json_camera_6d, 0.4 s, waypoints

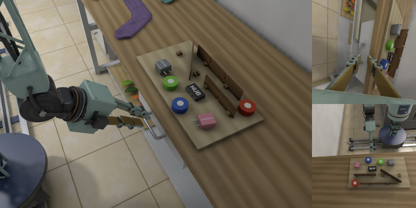R -53 47 794, 62 19 76, 63 -70 -34, 28. Base. Camera 755, 0 -63 -78
{"arm": {"position": [-0.053, 0.047, 0.794], "rotation": [-0.466, -0.694, 0.550, 0.631, -0.696, -0.344], "gripper": 0.028}, "base": [0.000, 0.000, 0.000]}

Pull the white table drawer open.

{"arm": {"position": [-0.038, 0.079, 0.846], "rotation": [-0.458, -0.692, 0.558, 0.634, -0.694, -0.341], "gripper": 0.020}, "base": [0.000, 0.000, 0.000]}
